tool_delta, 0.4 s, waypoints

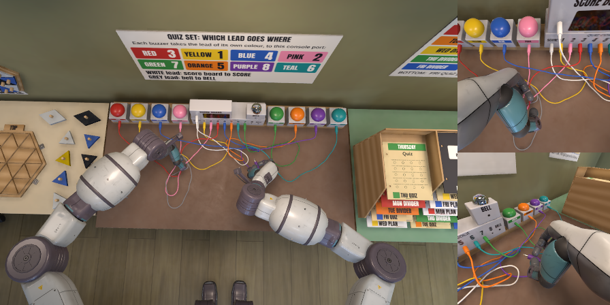R 127 1147 196, -22 90 37, 90 4 42, 0, tips 25 44 133, 28 68 136, 9 56 78. L -184 1139 203, 44 75 -50, 35 -65 -67, 10, tips 24 -36 133, 26 -80 135, 9 -55 93. Base. Camera 1236, 1 98 22, 100 -1 0

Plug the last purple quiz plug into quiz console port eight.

R535517525517503529500t501514493i503486491m500501499 L501500499500500500501t500501500i499500501m500500500
